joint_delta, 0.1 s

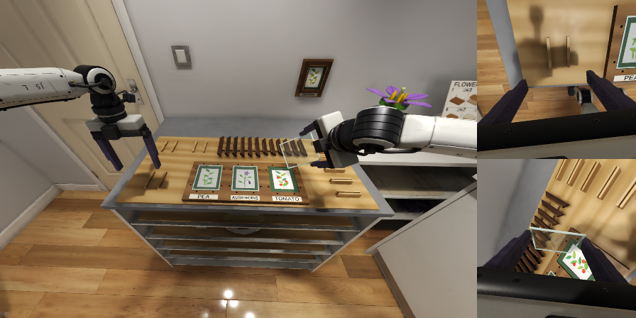R joints 104 53 -106 118 -127 65 -35, 575 -215 165, 69 2 -73, -68 -34 -65, 99. L joints 114 47 -123 77 -68 84 29, 512 355 124, -10 -1 -99, 11 -99 0, 115. Torso joints 387. Base. Head 3 43. Camera 153 4 501, 73 3 -68, 4 -100 0

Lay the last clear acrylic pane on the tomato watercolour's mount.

R463496540519485531705491 B500500500
